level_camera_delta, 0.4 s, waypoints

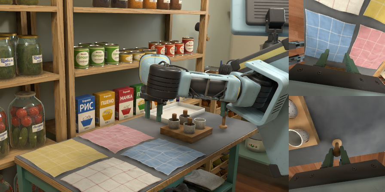R 407 484 1580, -1 100 -1, 65 1 76, 21. L 47 420 1297, -1 100 1, -75 -1 66, 49. Base. Camera 575, 1 25 97, 100 -3 0

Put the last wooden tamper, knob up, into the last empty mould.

R490438497500500500498 B500500500
